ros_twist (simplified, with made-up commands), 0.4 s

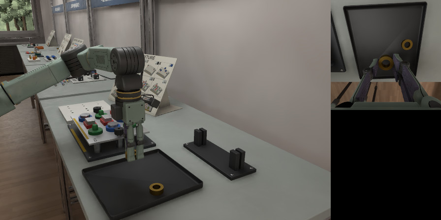R 540 -418 962, 0 0 -100, -18 -98 0, 36. Base. Camera 179 -1015 1305, 59 74 -31, 78 -63 0

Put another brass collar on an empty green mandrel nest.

twist: {linear: {x: 0.053, y: 0.199, z: 0.045}, angular: {x: 0.00, y: 0.00, z: 0.00}}
gripper: {position: 0.026}
cmd_vel: {linear: {x: 0.000, y: 0.000}, angular: {z: 0.000}}
